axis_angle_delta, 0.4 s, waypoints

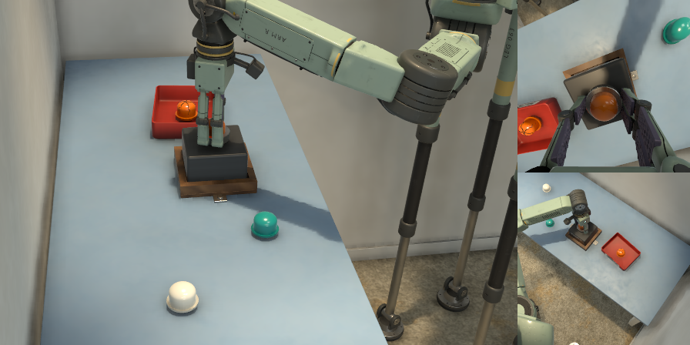R 722 -102 104, 0 0 -100, 69 72 0, 55. Base. Camera 1318 906 768, -48 -69 -54, -84 55 4

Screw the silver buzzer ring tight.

position: 0.1 0.0 0.0; rotation: 0.00 0.00 1.00 13.4; gripper: 6.8
base: 0.0 0.0 0.0
